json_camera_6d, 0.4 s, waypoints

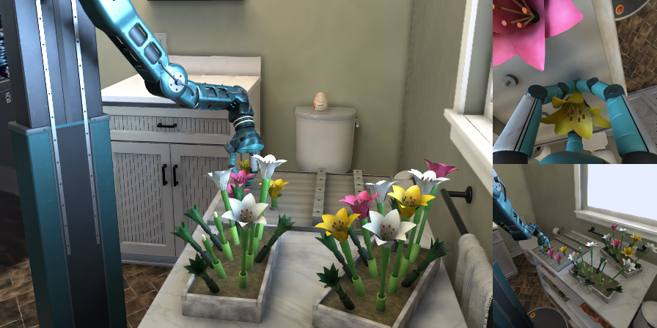R 1 46 1592, 1 95 31, -46 -28 85, 5, tips 0 -9 152, 10 6 151, -11 6 151. Base. Camera 585, 0 -95 -32
{"arm": {"position": [0.001, 0.046, 1.592], "rotation": [-0.890, 0.150, -0.431, -0.456, -0.276, 0.846], "gripper": 0.005, "thumb": [0.000, -0.009, 0.152], "index": [0.010, 0.006, 0.151], "middle": [-0.011, 0.006, 0.151]}, "base": [0.000, 0.000, 0.000]}

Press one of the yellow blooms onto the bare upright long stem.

{"arm": {"position": [0.000, 0.041, 1.592], "rotation": [-0.889, 0.151, -0.431, -0.457, -0.277, 0.845], "gripper": 0.049, "thumb": [0.000, 0.028, 0.122], "index": [-0.030, -0.017, 0.108], "middle": [0.030, -0.018, 0.106]}, "base": [0.000, 0.000, 0.000]}
